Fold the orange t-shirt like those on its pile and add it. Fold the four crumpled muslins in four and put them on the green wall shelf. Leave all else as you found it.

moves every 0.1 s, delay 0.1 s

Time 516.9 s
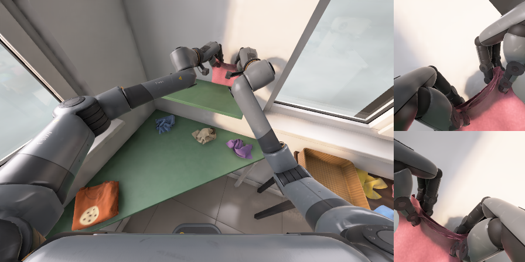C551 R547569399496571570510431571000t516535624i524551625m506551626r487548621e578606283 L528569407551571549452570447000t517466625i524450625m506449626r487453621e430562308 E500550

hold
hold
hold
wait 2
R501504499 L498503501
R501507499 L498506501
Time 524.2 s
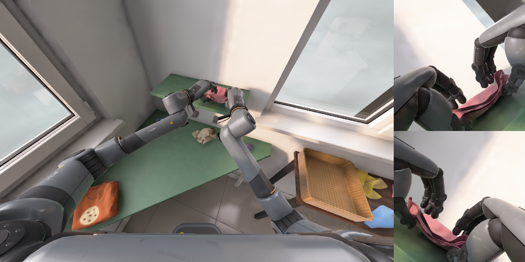C551 R538599378498569573509428569030t517524623i526571624m506569624r485571622e574623254 L519598385551569551453572449031t517478624i526430625m506431625r485428622e419595289 E500550

R497498495e501500498 L498498494r500499499
R497498495t500497500 L498498494
R497498494t500499500i500499500 L498498493
R497498493 L498498492
R497497492t500501500 L498498492
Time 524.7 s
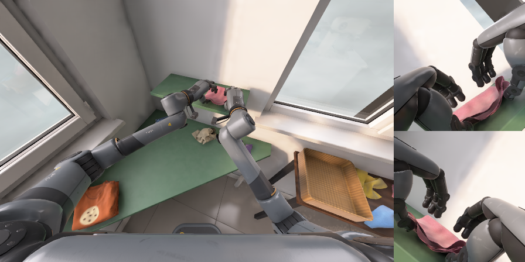C551 R536598375498569573509428569036t517520623i526572625m506572625r485573621e574623252 L518597381551569551453572449034t517479624i526428625m506428625r485427621e416596287 E500550

R496497491 L497498491
R496498490 L496498490
R495498489 L496498489
R495498488 L495497488
R494497486 L494497486
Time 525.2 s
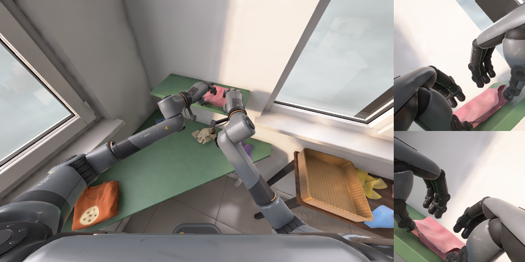C551 R534597369498569573509428569035t517521623i526572625m506572625r485573621e573624249 L516596376551569551453572449034t517479624i526428625m506428625r485427621e413597283 E500550

R493497484 L493497484
R493496482 L493497482
R492496481 L492496481e486499489
R493496481 L492496481e486499489
R495497488 L495498488e492499493
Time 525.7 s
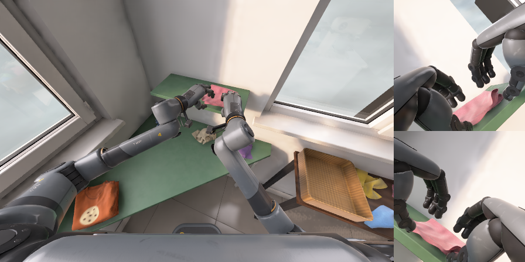C551 R530595360498569573509428568035t517521623i526572625m506572625r485573621e571626243 L512594367551569551453572449034t517479624i526428625m506428625r485427621e406597277 E500550

Le497500497
R500500501500500501500 L501500500
R501501501
hold
B499500500
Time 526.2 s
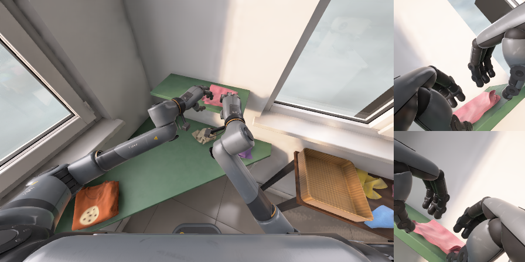C551 R530594358497569573510428569035t517521623i526572625m506572625r485573621e571626241 L511594365551569551453572449034t517479624i526428625m506428625r485427621e406597276 E500550

B490500500
B475500500
B461500500
B454500500
B454500500
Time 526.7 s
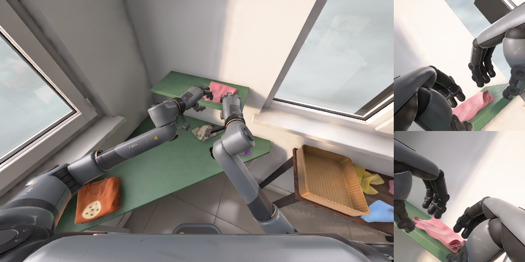C551 R530595358497569572510428569035t517521623i526572625m506572625r485573621e571626238 L511594364551570550453572449034t517479624i526428625m506428625r485427621e406597273 E500550

B463500500
B480500500
hold
hold
hold
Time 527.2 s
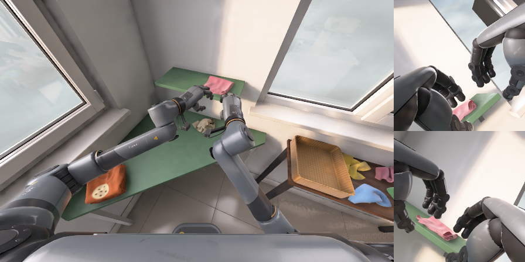C551 R530594358497568573510428568035t517521623i526572625m506572625r485573621e571626242 L511594365551569551453572449034t517479624i526428625m506428625r485427621e406597277 E500550

hold
hold
hold
hold
hold
